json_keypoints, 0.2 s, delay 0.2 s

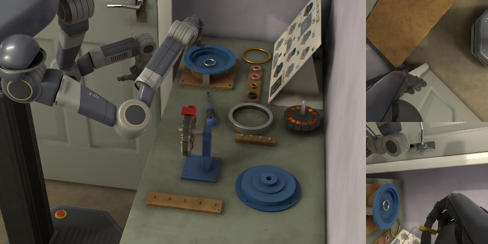R 479 265 1073, 50 52 -69, -56 80 20, 0, tips 18 37 106, 20 53 108, 7 46 62, -10 43 56, -22 41 51. L 188 423 742, -71 19 -68, -69 1 73, 96, tips 15 12 123, 21 -106 124, 4 -106 125, -12 -107 122, -28 -104 102. Base. Camera 719 -1451 2082, -14 78 -61, 99 17 0
{"right": {"points": [418.8, 201.8, 1155.4, 485.0, 256.5, 1071.0, 473.8, 272.6, 1075.1], "thumb": [18.4, 36.8, 105.6], "index": [19.6, 52.7, 107.8], "middle": [6.6, 45.6, 62.3], "ring": [-10.5, 42.8, 55.9], "little": [-22.2, 41.4, 51.1]}, "left": {"points": [273.6, 401.0, 823.5, 148.3, 423.8, 784.3, 228.1, 423.0, 700.2], "thumb": [15.1, 12.0, 123.1], "index": [21.1, -105.7, 124.2], "middle": [4.0, -106.2, 125.3], "ring": [-12.5, -106.9, 121.5], "little": [-28.1, -104.4, 102.2]}, "base": [0.0, 0.0, 0.000]}

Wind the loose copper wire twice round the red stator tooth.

{"right": {"points": [379.8, 147.9, 1260.6, 438.9, 211.8, 1177.4, 425.5, 226.4, 1181.5], "thumb": [20.2, 47.1, 100.6], "index": [21.5, 41.8, 101.1], "ring": [-10.8, 43.1, 56.3], "little": [-21.6, 41.1, 51.0]}, "left": {"points": [273.8, 401.0, 823.5, 148.4, 423.8, 784.4, 228.2, 423.0, 700.2]}}
